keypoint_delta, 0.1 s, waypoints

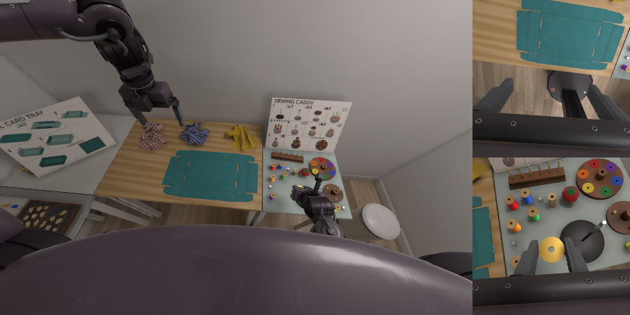R 282 656 241, 16 80 58, 97 -1 -25, 37. L -229 358 351, 0 100 0, 100 0 -5, 110. Base. Camera 821, 0 85 52, 100 0 0

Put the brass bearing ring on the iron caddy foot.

R538479506539501489468501507 L500500500501500500501499500 B500500500
